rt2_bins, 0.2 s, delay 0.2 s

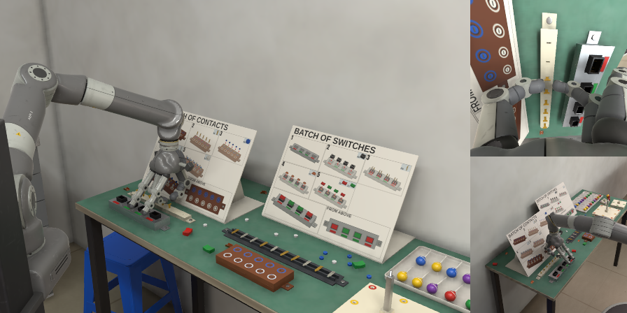R 585 -246 39, -6 5 -100, -78 63 7, 12, tips 0 -19 158, 30 119 162, 0 17 161, -30 123 159. Base. Camera -937 -588 760, 93 8 -35, 8 -100 -1

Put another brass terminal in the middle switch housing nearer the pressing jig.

0 128 128 127 128 128 128 235 128 128 128 128 127 129 128 128 128 128 129 127 128 128 128
